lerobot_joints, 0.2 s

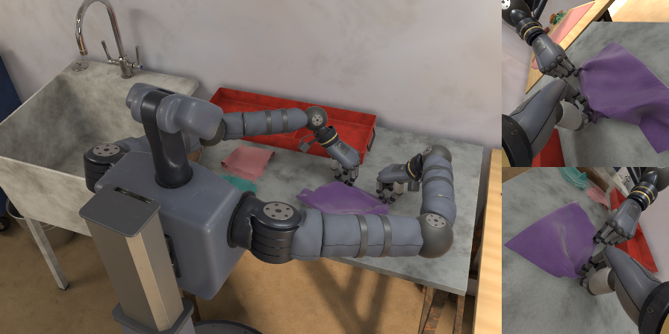R joints 73 62 -82 75 120 -72 -79, 535 -348 16, 0 0 -100, 10 100 0, 0, tips 17 41 123, 21 54 125, 7 45 63, -10 43 56, -22 42 51. L joints 75 -11 -81 45 101 -58 -50, 549 -210 15, 0 -6 -100, 9 99 -6, 1, tips 15 -35 123, 16 -60 125, 7 -44 69, -10 -41 62, -21 -40 56. Torso joints 607. Base. Camera -539 -555 1141, 62 38 -68, 48 -88 -6
{"right_j1.pos": 73.1, "right_j2.pos": 61.5, "right_j3.pos": -81.7, "right_j4.pos": 75.3, "right_j5.pos": 120.4, "right_j6.pos": -71.9, "right_j7.pos": -79.3, "right_grip.pos": 0, "right_thumb_x.pos": 16.7, "right_thumb_y.pos": 40.6, "right_thumb_z.pos": 123.1, "right_index_x.pos": 20.6, "right_index_y.pos": 54.4, "right_index_z.pos": 124.9, "right_middle_x.pos": 6.7, "right_middle_y.pos": 45.1, "right_middle_z.pos": 62.6, "right_ring_x.pos": -10.2, "right_ring_y.pos": 42.9, "right_ring_z.pos": 56.1, "right_little_x.pos": -22.0, "right_little_y.pos": 41.7, "right_little_z.pos": 50.8, "left_j1.pos": 74.7, "left_j2.pos": -10.6, "left_j3.pos": -81.3, "left_j4.pos": 44.8, "left_j5.pos": 100.9, "left_j6.pos": -58.2, "left_j7.pos": -49.9, "left_grip.pos": 1, "left_thumb_x.pos": 15.3, "left_thumb_y.pos": -35.4, "left_thumb_z.pos": 123.3, "left_index_x.pos": 16.0, "left_index_y.pos": -59.9, "left_index_z.pos": 125.0, "left_middle_x.pos": 6.6, "left_middle_y.pos": -43.6, "left_middle_z.pos": 69.0, "left_ring_x.pos": -9.9, "left_ring_y.pos": -40.6, "left_ring_z.pos": 61.7, "left_little_x.pos": -21.3, "left_little_y.pos": -39.8, "left_little_z.pos": 55.7, "t1.pos": 606.6, "forward.pos": 0.0, "left.pos": 0.0, "turn_left.pos": 0.0}

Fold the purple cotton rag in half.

{"right_j1.pos": 73.1, "right_j2.pos": 61.5, "right_j3.pos": -81.7, "right_j4.pos": 75.2, "right_j5.pos": 120.4, "right_j6.pos": -71.9, "right_j7.pos": -79.4, "right_grip.pos": 0, "right_thumb_x.pos": 17.2, "right_thumb_y.pos": 56.0, "right_thumb_z.pos": 117.2, "right_index_x.pos": 19.5, "right_index_y.pos": 38.7, "right_index_z.pos": 117.4, "right_middle_x.pos": 6.7, "right_middle_y.pos": 45.1, "right_middle_z.pos": 62.5, "right_ring_x.pos": -10.7, "right_ring_y.pos": 42.4, "right_ring_z.pos": 55.7, "right_little_x.pos": -21.6, "right_little_y.pos": 41.7, "right_little_z.pos": 50.8, "left_j1.pos": 74.6, "left_j2.pos": -9.7, "left_j3.pos": -81.2, "left_j4.pos": 45.8, "left_j5.pos": 100.8, "left_j6.pos": -58.4, "left_j7.pos": -49.9, "left_grip.pos": 14, "left_thumb_x.pos": 14.8, "left_thumb_y.pos": -25.6, "left_thumb_z.pos": 124.6, "left_index_x.pos": 14.5, "left_index_y.pos": -67.9, "left_index_z.pos": 125.3, "left_middle_x.pos": 6.5, "left_middle_y.pos": -43.8, "left_middle_z.pos": 71.2, "left_ring_x.pos": -9.9, "left_ring_y.pos": -40.6, "left_ring_z.pos": 63.5, "left_little_x.pos": -21.1, "left_little_y.pos": -39.5, "left_little_z.pos": 56.6, "t1.pos": 606.6, "forward.pos": -0.1, "left.pos": 0.0, "turn_left.pos": 0.0}
